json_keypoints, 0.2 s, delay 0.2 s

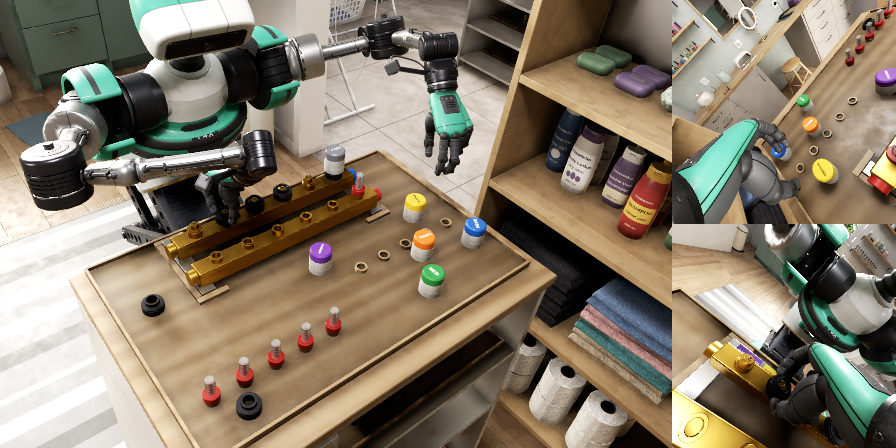R 403 -87 942, -1 1 -100, -100 -8 1, 34, tips 15 22 124, 24 71 126, 6 72 126, -10 40 66, -21 39 60. L 575 307 1023, 0 -1 -100, -94 33 0, 47, tips 15 -16 124, 24 -78 125, 6 -78 125, -10 -40 66, -21 -39 59. Base. Camera 1216 -487 1707, -57 49 -66, 60 80 6
{"right": {"points": [404.2, -88.2, 1061.5, 430.0, -84.7, 941.3, 375.8, -89.1, 941.8], "thumb": [14.9, 21.9, 124.5], "index": [24.4, 70.9, 125.8], "middle": [6.2, 71.5, 125.9], "ring": [-9.8, 40.5, 65.9], "little": [-21.4, 38.9, 59.5]}, "left": {"points": [574.9, 308.1, 1142.5, 543.0, 318.4, 1022.5, 606.5, 296.0, 1022.6], "thumb": [15.4, -15.6, 124.2], "index": [23.9, -78.2, 125.4], "middle": [6.3, -77.7, 125.3], "ring": [-9.6, -40.3, 65.9], "little": [-21.0, -39.2, 59.5]}, "base": [0.0, 0.0, 0.000]}

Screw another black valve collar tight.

{"right": {"points": [402.9, -87.5, 1061.5, 421.7, -91.0, 941.5, 384.1, -84.5, 941.5], "thumb": [16.0, 37.7, 120.5], "index": [23.2, 64.0, 123.6], "middle": [6.2, 65.5, 122.7], "ring": [-9.7, 40.5, 61.8], "little": [-20.5, 40.2, 56.0]}, "left": {"points": [574.9, 307.6, 1142.9, 542.9, 317.8, 1022.8, 606.6, 295.3, 1022.9], "thumb": [15.7, -15.5, 124.1], "index": [23.9, -78.6, 125.0], "middle": [6.2, -78.4, 125.5], "ring": [-9.6, -40.3, 65.7], "little": [-20.8, -39.3, 59.5]}}
